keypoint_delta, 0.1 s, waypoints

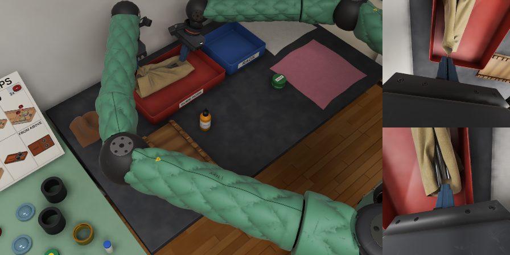R -33 1052 1095, -27 95 -13, -67 -9 73, 0. L -195 959 958, 0 100 0, 63 0 -78, 2. Base. Camera 1091, 0 81 59, 100 0 0

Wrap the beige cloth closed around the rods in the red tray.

R500500500500499501500499501 L500499500502500496496500503 B500501500
